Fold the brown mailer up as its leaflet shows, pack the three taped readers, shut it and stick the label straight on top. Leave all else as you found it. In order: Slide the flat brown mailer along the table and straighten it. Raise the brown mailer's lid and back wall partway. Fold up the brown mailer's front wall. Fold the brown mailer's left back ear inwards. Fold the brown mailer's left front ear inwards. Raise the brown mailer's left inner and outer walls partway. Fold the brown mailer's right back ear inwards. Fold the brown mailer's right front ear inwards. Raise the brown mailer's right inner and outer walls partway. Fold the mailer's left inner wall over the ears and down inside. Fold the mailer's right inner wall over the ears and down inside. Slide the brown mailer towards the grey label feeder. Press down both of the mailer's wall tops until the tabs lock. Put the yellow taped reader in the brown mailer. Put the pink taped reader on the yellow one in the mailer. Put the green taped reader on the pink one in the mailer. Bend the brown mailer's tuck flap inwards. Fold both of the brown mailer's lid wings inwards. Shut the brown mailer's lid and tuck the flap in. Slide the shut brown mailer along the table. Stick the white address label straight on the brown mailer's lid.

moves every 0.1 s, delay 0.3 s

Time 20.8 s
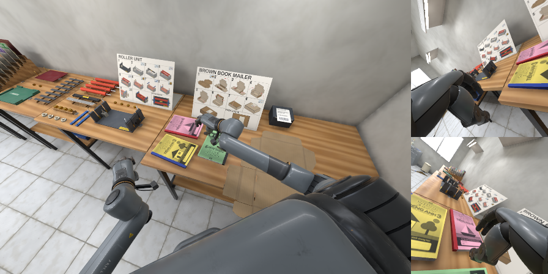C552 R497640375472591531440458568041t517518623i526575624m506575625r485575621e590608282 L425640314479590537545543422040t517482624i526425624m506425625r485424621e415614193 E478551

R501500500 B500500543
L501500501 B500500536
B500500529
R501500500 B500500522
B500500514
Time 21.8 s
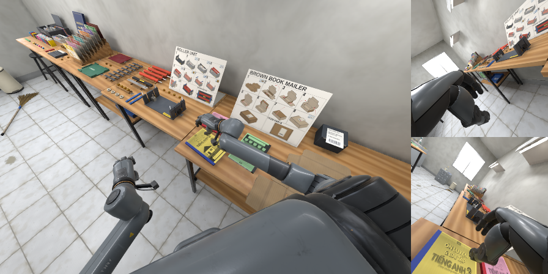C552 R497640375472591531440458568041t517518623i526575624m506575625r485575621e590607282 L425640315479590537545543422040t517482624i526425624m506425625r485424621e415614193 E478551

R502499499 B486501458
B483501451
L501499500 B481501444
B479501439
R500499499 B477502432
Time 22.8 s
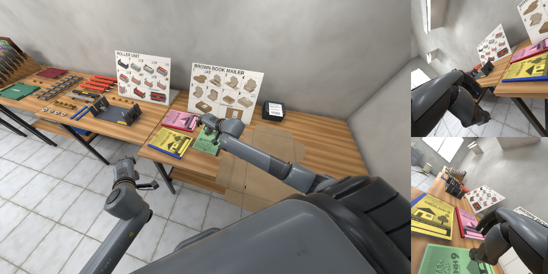C552 R498640375472591531440458568041t517518623i526575624m506575625r485575621e591607282 L425640315479591537545542421040t517482624i526425624m506425625r485424621e415614194 E478551

R499500500 B472502420
B473502422
B474502425
B476502430
B477502435
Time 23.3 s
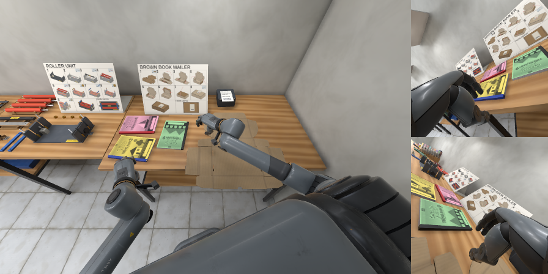C552 R498640375472591531440458568041t517518623i526575624m506575625r485575621e590608281 L425640315479591537545542421040t517482624i526425624m506425625r485424621e415614193 E478551

B479502442
R499500500 L499500500 B482501448
B485501456
B487501463
R498501501 B490501472
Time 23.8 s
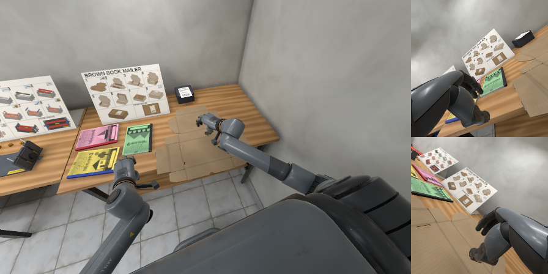C552 R498640375472591532440458568041t517518623i526575624m506575625r485575621e590608282 L425640315479591537545542421040t517482624i526425624m506425625r485424621e415614194 E478551

L499500500 B494501481
R499500500500499500500 B497501491
R498500501 L498501500
hold
hold
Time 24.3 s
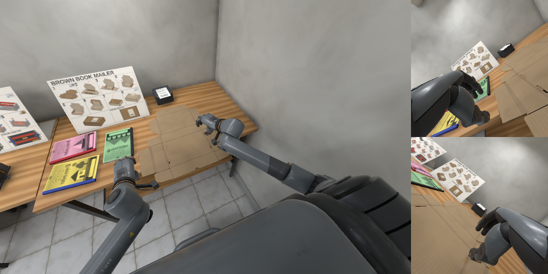C552 R497640375472591532440458568041t517518623i526575624m506575625r485575621e590608282 L425640315479590537545543421040t517482624i526425624m506425625r485424621e415614194 E478551

hold
B500500500
E510501
E534505
E563508
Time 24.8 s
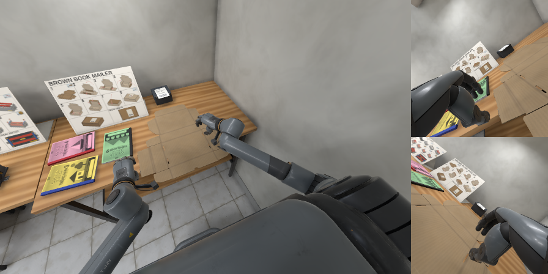C552 R497639375472591531440458568041t517518623i526575624m506575625r485575621e590607282 L425640315479591537545542421040t517482624i526425624m506425625r485424621e415614193 E478551

E579510
E573510
E548507
hold
hold
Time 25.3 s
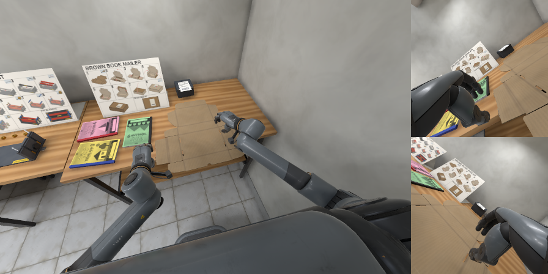C554 R528639373479591536455458579041t517518623i526575624m506575625r485575621e599607263 L444639329487591540527542414040t517482624i526425624m506425625r485424621e410613212 E490553

hold
hold
hold
hold
R492500496498501499500t500496500i500504500m500504499r500504500 L500500507499499496500t500503500i500497501m500497500r500497500
R483501491497501499500t500491500i501509500m500509499r499510500 L500500516497498491500t500509500i501491501m500491500r499492500
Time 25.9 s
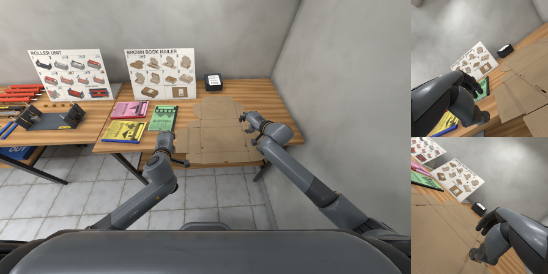C555 R551638367485591539469458585041t517518623i526575624m506575625r485575621e604606247 L462639338494591542513542410040t517482624i526425624m506425625r485424621e408613228 E500554

R475502488496502499500t500486500i501514500m500514500r499515500 L500500523495497487500t500514500i501486501m500486500r499486500
R470504486494502498500t500483500i502517500m500517500r498517500 L500500527495497485500i501488500
R468503484493502498500t500483500i501516500m500518500r499515499 L501499528495497484500
R468503484494503498500t500487500i501513500m500513500r499512500 L501499528495497484500i500498499e506502522
R468504484494503498500t500492500 L500499528494496484500e505501523
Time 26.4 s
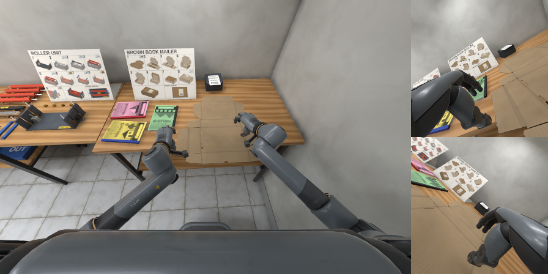C555 R543639363488593535470463588062t517508623i527586625m506586624r484587621e600609246 L462639345506593537521535409061t517492624i527414626m506414625r484414621e410614232 E500554

R468505484493502498500 L500500528494496483500e506501522
R470510486492502498500r500501500 L501501528495496483500e507500521
R474515488492502498500 L501500529495496484500e508499521
R481520491492501497500 L501500529495496484500e508499522
R487523494493501498500 L501500528495497484500e508498522
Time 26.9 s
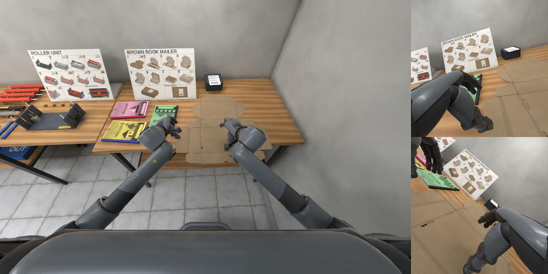C555 R526642354493597523473476593094t516491623i529602625m506602625r482602621e590615248 L464639360533590529536516408069t517496624i527410625m506410625r484410621e414616244 E500554

R493522498495500499500 L501501528494497484500e508497522
R497518499498500499500 L501501528494496484500e508496522
R500513499502500499500 L501501528495496484500
R500508498506500500500 L501501527495496484500
R500504496510500501500 L501501527495496484500
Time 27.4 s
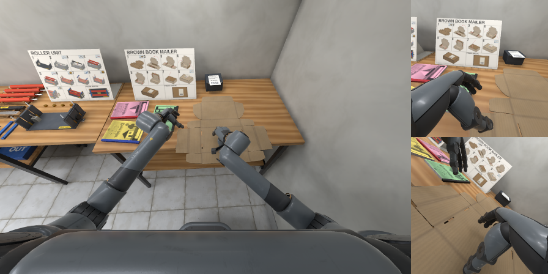C555 R518653350497599512474488596094t517491623i529602625m506602625r482602621e582618251 L465639376558578523544494410069t517496624i527410625m506410625r484410621e418615257 E500554

R500502495513500501500 L501501527495496484500
R500501495514500501500 L502501528494496484500
R500502496514500501500t501500500 L502502528494496484500
R501502497514500501500 L504504527495496484500
R501503496513500501500 L506507526495496485500
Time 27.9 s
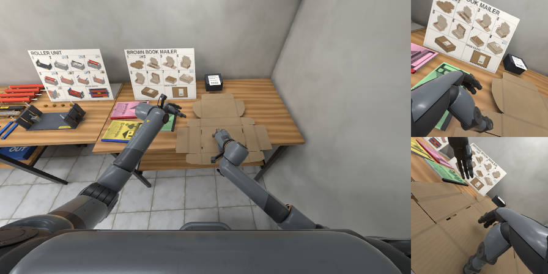C555 R518656349497596527475473593094t516492623i529602625m506602625r482602621e581619244 L466639391578559521544471415069t517496624i527410625m506410625r484410621e423611270 E500554

R500502497511500501500e489503480 L511511522496497488500
R500502498508500500500 L517515516497498492500
R500502499505500500500 L519511508498499496500
Rt501501500 L518504503
L523501501
